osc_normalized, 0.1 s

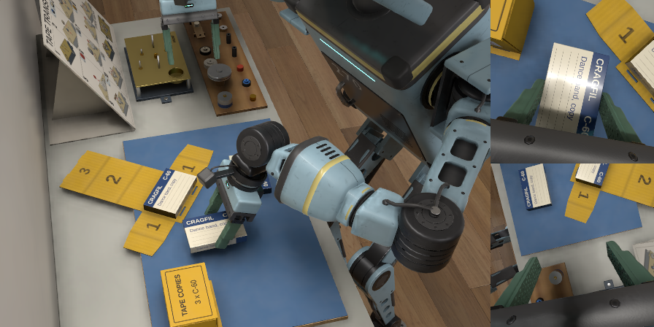R 404 -215 198, 15 38 -91, 92 -38 -1, 86. L 553 101 57, 41 -12 -91, -31 -95 -2, 70. Base. Camera 969 807 1046, -40 -58 -71, -83 56 0

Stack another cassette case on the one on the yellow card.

[0.000, 0.000, 0.000, 0.000, 0.000, 0.000, -0.56, 0.005, -0.049, 0.033, -0.002, 0.002, 0.108, -0.18, 0.000, 0.000, 0.000]
